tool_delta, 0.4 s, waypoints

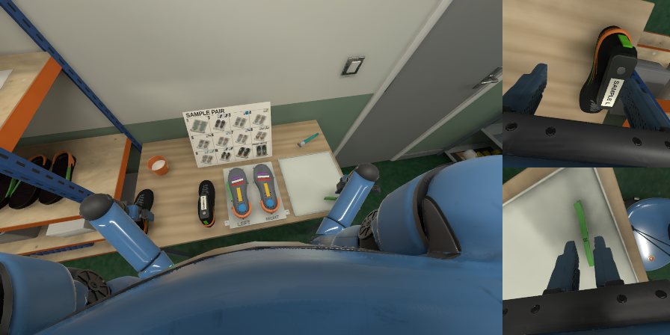R 416 788 301, 0 100 0, -9 0 -100, 22. L -450 710 170, -8 99 8, -98 -6 -18, 94. Base. Head -10 60. Camera 852, 0 87 50, 100 0 0

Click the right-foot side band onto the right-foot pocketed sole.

R498499534500499501500 L500500500 B500500500 E499500
